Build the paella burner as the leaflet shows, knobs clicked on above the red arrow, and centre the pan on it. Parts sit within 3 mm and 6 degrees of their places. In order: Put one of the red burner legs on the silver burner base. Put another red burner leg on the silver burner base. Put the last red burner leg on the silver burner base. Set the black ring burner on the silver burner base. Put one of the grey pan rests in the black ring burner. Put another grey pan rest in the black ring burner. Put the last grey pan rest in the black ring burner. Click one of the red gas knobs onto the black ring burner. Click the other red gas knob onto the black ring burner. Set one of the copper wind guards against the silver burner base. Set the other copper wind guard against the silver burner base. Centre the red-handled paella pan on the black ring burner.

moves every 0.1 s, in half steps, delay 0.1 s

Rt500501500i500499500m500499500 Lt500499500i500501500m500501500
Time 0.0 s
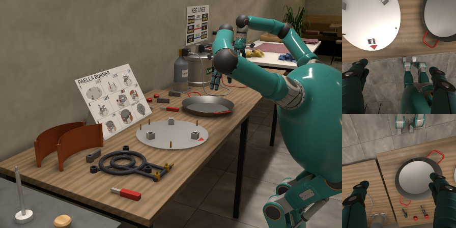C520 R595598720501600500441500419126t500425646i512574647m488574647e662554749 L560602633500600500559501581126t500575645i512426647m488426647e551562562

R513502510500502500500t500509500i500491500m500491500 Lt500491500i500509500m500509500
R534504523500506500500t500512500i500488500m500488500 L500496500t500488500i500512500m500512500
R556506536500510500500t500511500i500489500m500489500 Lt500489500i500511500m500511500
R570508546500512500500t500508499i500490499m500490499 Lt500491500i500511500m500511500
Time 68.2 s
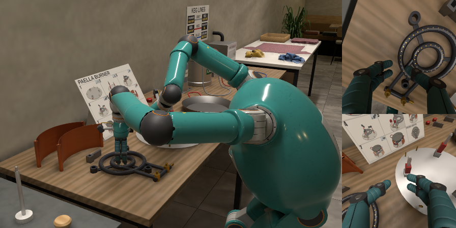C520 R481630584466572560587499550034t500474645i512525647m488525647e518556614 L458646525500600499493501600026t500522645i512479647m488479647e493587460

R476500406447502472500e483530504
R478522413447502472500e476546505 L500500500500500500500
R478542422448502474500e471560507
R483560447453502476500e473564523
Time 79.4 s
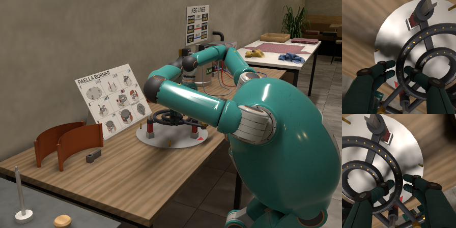C520 R522637635500600502587499549020t500481645i512518646m488517646e572575690 L504637603500600501491499600020t500520645i512484646m488484646e489580530

R502438512500526500500 L467424480500482500500i500497501m500497501
R502428516500538500500i500501500 L448428470500478500500t500500501
R502420520500546500500 L432442461500476500500
R502418531499552497500 L420458454500474500500
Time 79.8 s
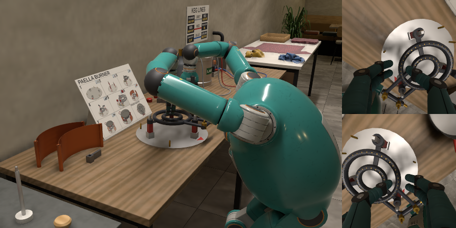C520 R522623638500600502595500532027t500477645i512521646m488521646e575573689 L497622599500600501479499598027t500523645i512479647m488479647e490572525

R503424545499554497500 L412474451498474499500
R505440562500554500500 L408486449498474499500
R506460574500552500500 L407492448499474502500
R505480571501544498500 L408496449499474502500
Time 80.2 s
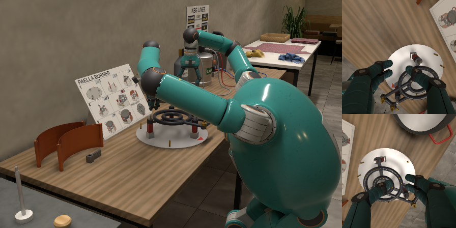C520 R523607647500600501600500492027t500477645i512521646m488521646e580572690 L478615588500600501460499592027t500523646i512479647m488479647e488571516

R503492560501534498500 L408498449500474500500
R501500533503520499500 L407500448500474500500
R500500511 L407502447499474502500
L409510447499474502500
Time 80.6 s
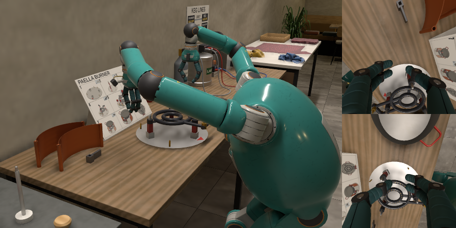C520 R524604660501600501594499466027t500477645i512521646m488521646e585574691 L457614577500600501443499582027t500523646i512479647m488479647e487572510

L410518450499476502500
L414532451499474502500
L422548457499474502500
L437568465499474502500
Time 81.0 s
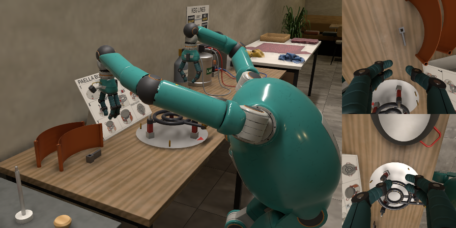C520 R524604660501600502594499466027t500477645i512521646m488521646e585574691 L438619565500600500427500569027t500523646i512479647m488479647e485576510

L447582472499474502500
L468584483500478500500
L486576492500482500500
L494562498499486502500
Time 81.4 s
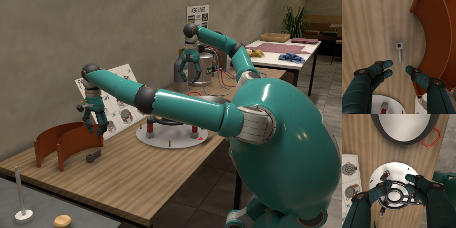C520 R524604660501600502594499466027t500477645i512521646m488521646e585574691 L426636559500600500416500554027t500523646i512479647m488479647e483585512

L498548499499492502500
L500528500
hold
hold
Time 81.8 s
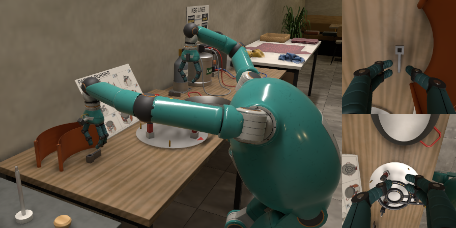C520 R524604660501600502594499466027t500477645i512521646m488521646e585574691 L426646559500600499412500548027t500523646i512479647m488479647e482590510

hold
hold
L498520499501498498500t500497499i500502499m500502499
L498540499503496499500t500493498i500505499m500505499
L498542499t500497499i500502499m500502499
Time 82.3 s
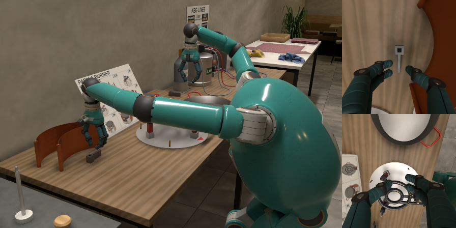C520 R524604660501600502594499466027t500477645i512521646m488521646e585574691 L426648558500600500412500548027t500522646i512479647m488479647e482591511

L498532499500498500500t500495499i500505499m500505499
L500528500t500502501i500499500m500499500
L500522500
L500512500t500503501i500498501
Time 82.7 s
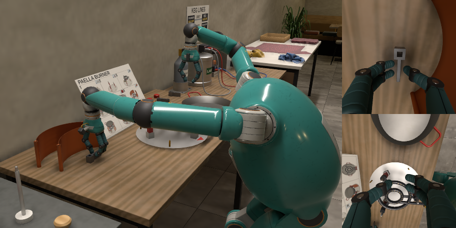C520 R524604660501600502594499466027t500477645i512521646m488521646e585574691 L425656558500600500411500546017t500517644i512483646m488483646e482595510

hold
hold
Lt500496500i500504500m500503501
Lt500495500i500505500
Li500505500m500504500
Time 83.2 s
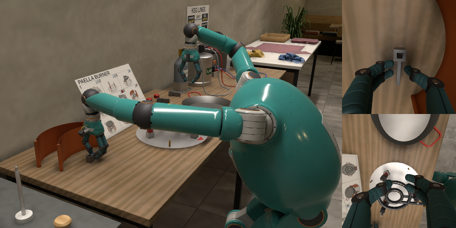C520 R524604660501600502594499466027t500477645i512521646m488521646e585574691 L425657558500600500411500546020t500519645i512482647m488482647e482596510

Lt500495500i500505500m500505500
Lt500495500i500505500m500506500
Lt500495500i500505500
Lt500495500i500505500m500505500
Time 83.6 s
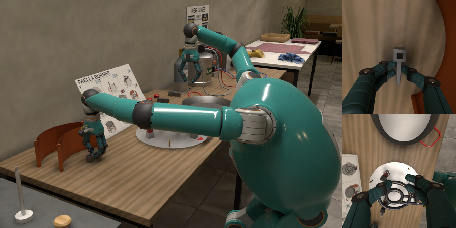C520 R524604660501600502594499466027t500477645i512521646m488521646e585574691 L425657558500600500411500546008t500513645i512488647m488487647e482596510

Lt500501500i500503500m500506500
Lt500499499i500502499m500502499
Lt500487494i500510495m500510495
Lt500475486i500518491m500517491
Lt500468480i500524487m500523487
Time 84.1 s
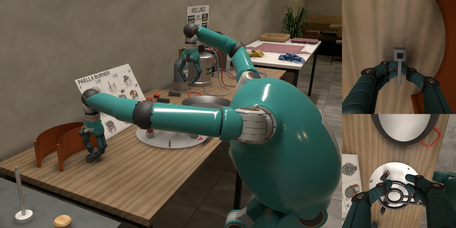C520 R524604660501600502594499466027t500477645i512521646m488521646e585574691 L425657558500600500411500546004t500512645i512490647m488491647e482596510

Lt500470481
hold
L500496500
L500474500
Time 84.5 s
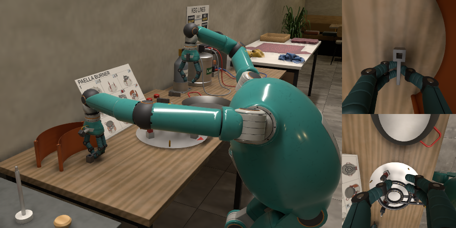C520 R524604660501600502594499466027t500477645i512521646m488521646e585574691 L425657558500600500411500546001t500509644i512491646m488491646e482596510

L501448503500502500500
L507426505500508500500
L514414508500514500500
L518404509500520500500
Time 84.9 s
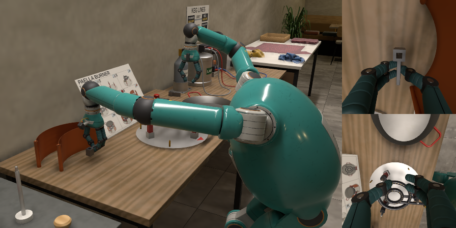C520 R524604660501600502594499466027t500477645i512521646m488521646e585574691 L426648559500600500412500548001t500509644i512491646m488491646e482591510

L521402513500522500500
L527402518500524500500
L538408524497524501500
L553424535497524501500
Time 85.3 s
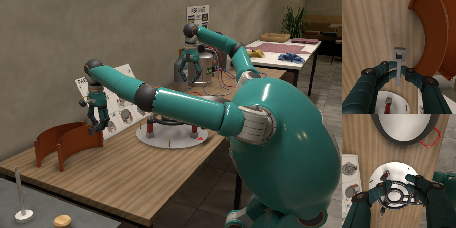C520 R524604660501600502594499466027t500477645i512521646m488521646e585574691 L430627562500600501421500562001t500509644i512491646m488491646e484581512

L567444543500522500500e511460500
L568468541501520498500
L562486539501516498500
L536498523500508500500
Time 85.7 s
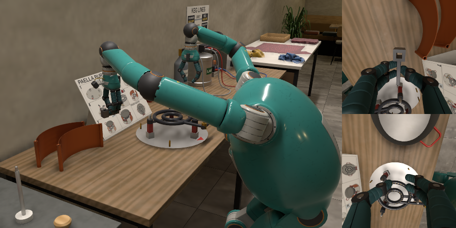C520 R524604660501600502594499466027t500477645i512521646m488521646e585573691 L444614570500600500433500574001t500509644i512491646m488491646e487572512

L510498506500504500500
hold
hold
L500500500
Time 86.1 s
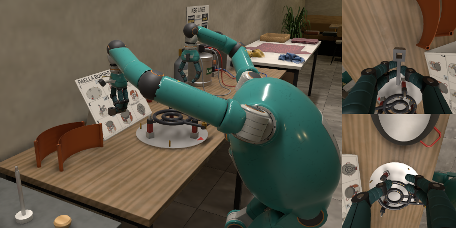C520 R524604660501600502594499466027t500477645i512521646m488521646e585573691 L448613573500600500437500577001t500509644i512491646m488491646e487572512

B500498501
B499493504
B497488507
B496483510
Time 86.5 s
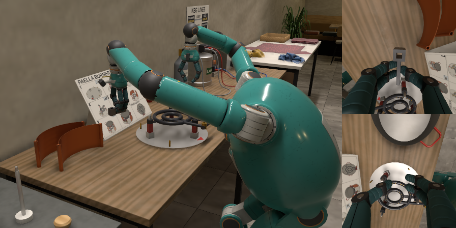C520 R524604660501600502594499467027t500477645i512521646m488521646e585573692 L449613573500600500436500577001t500509644i512491646m488491646e487572512

B496479513
B496476515
B495472517
B494469519
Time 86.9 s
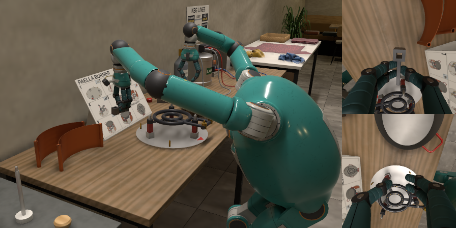C520 R523604666501600502596499471027t500477645i512521646m488521646e583573699 L452613576500600500433500575001t500509644i512491646m488491646e493572516

B494467520
B493465521
B493464522
Lt500472483i500524487 B493463522
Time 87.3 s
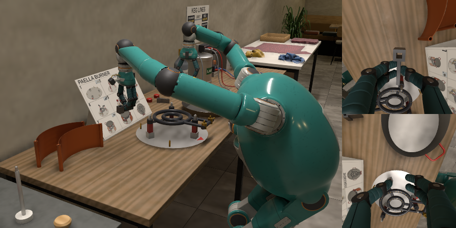C520 R522604675501600502597499476027t500477645i512521646m488521646e580573712 L456613581500600500429500570001t500509644i512491646m488491646e501572524

B494464522
B494465522
B494465521
B494467520
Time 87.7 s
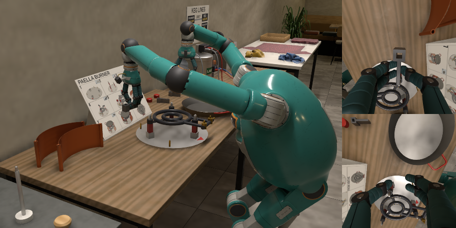C520 R520604685501600502599499483027t500477645i512521646m488521646e575573725 L461613586500600500424500565001t500509644i512491646m488491646e509572532

B494471518
B495474516
B495477514
B496481512
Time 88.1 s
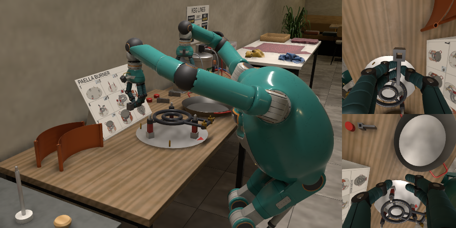C520 R518604693501600502599499489027t500477645i512521646m488521646e570573737 L464613591500600500421500561001t500509644i512491646m488491646e515572540

B497486509
B498490506
hold
hold
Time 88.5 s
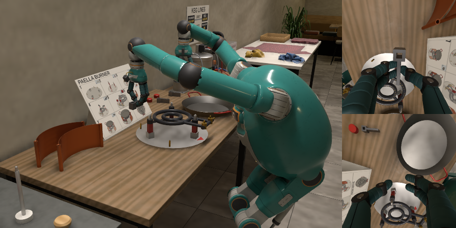C520 R517604697501600502600499492027t500477645i512521646m488521646e568573742 L466613593500600500419500558001t500509644i512491646m488491646e519572544

R501500498
hold
hold
hold
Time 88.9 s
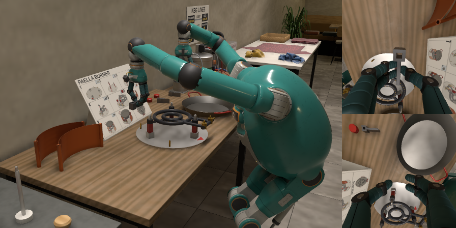C520 R517604696501600502600499492027t500477645i512521646m488521646e568573742 L466613593500600500419500558001t500509644i512491646m488491646e519572544

L519504521500512500500
L540512545500526500500
L555518562500534500500
L558520565498536499500
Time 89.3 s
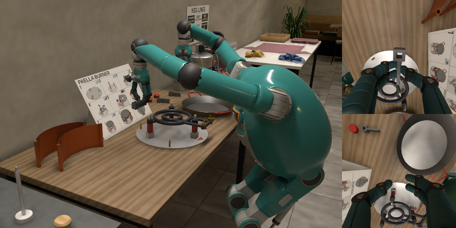C520 R517604696501600502600499492027t500477645i512521646m488521646e568573742 L470615598500600500425500566001t500509644i512491646m488491646e519572544

L554522559500534500500
L543522548500530500500
L530526532500520500500
L519528521501510498500
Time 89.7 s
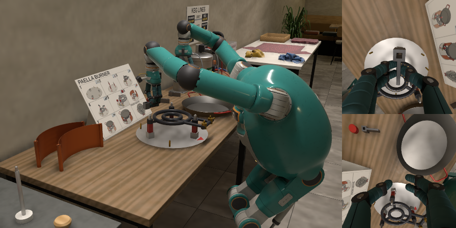C520 R517604697501600502600499492027t500477645i512521646m488521646e568573742 L481620611500600500444500583001t500509644i512491646m488491646e518574548

L509520510
hold
hold
hold
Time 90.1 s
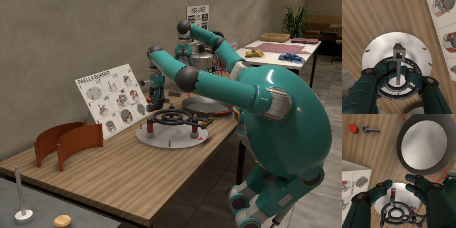C520 R517604697501600502600499492027t500477645i512521646m488521646e568573742 L484624614500600500448500585001t500509644i512491646m488491646e517576548

hold
L501500498498500499500
L501504498496500498500
L501508498494500498500
L502510496493500497500
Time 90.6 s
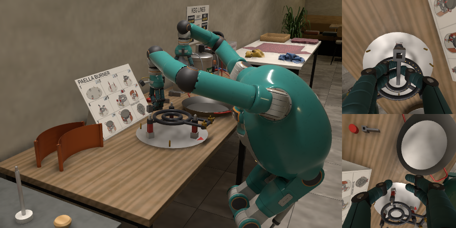C520 R517604697501600502600499492027t500477645i512521646m488521646e568573742 L484625613501600498448502585001t500509644i512491646m488491646e517576549

L501510498
L500510500
L500510500
L500508500
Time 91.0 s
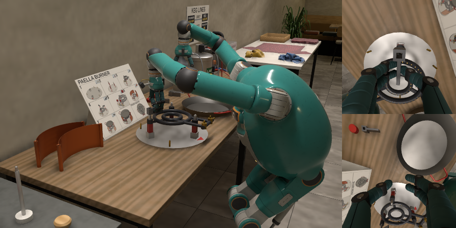C520 R517604697501600502600499492027t500477645i512521646m488521646e568573742 L484627613503600495448505585001t500509644i512491646m488491646e517577550

L500508500
L500510500
L501510498
L500510500
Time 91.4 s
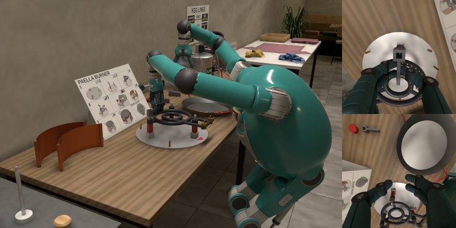C520 R517604697501600502600499492027t500477645i512521646m488521646e568573742 L484629613502600495448505585001t500509644i512491646m488491646e516578550

L500510500
L500510500
L500510500
L500508500
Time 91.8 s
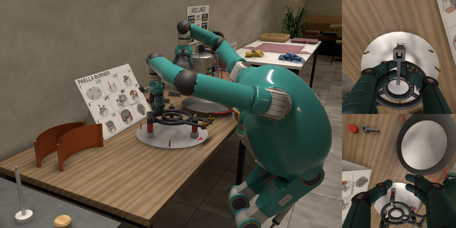C520 R517604697501600502600499492027t500477645i512521646m488521646e568573742 L484632613503600495448505585001t500509644i512491646m488491646e516579550

L500508500
L500510500
L500508500t500473483i500525486m500523487
hold
